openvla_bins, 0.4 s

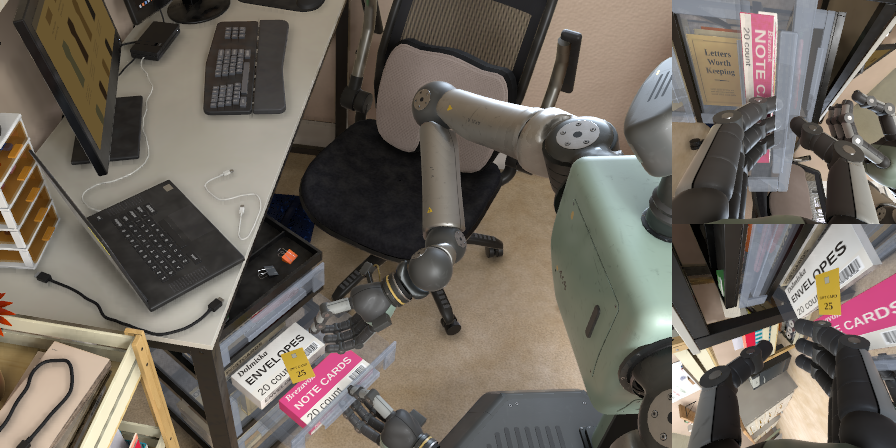R -21 200 1303, -80 52 30, 57 51 64, 24, tips 0 -22 145, 23 20 147, 0 20 146, -23 20 146. L 35 330 1348, -75 -49 44, 3 -69 -72, 7, tips 0 16 143, 23 -9 147, 0 -9 146, -23 -8 146. Camera 1614, 0 -71 -70

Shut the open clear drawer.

128 128 128 128 128 128 50 128 128 128 128 128 128 128 128 128 128 128 128 110 116 140 128 128 128 0 128 128 128 128 128 128 128 128 128 128 128 128
